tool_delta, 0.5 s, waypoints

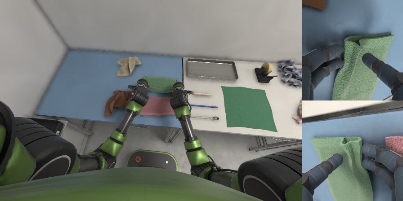R 165 766 468, 6 87 49, -14 49 -86, 27, tips 0 -23 145, 12 21 147, -12 22 147. L -45 766 490, 6 87 49, 4 -49 87, 27, tips 0 23 145, 12 -21 147, -12 -21 147. Base. Head 6 63. Camera 1602, 0 89 45, 100 0 0

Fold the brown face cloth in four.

R494484427462503504499t500499500i500500500m500501500 L506517428539503496499t500500500i500499500m500500500 B500500500 E501500
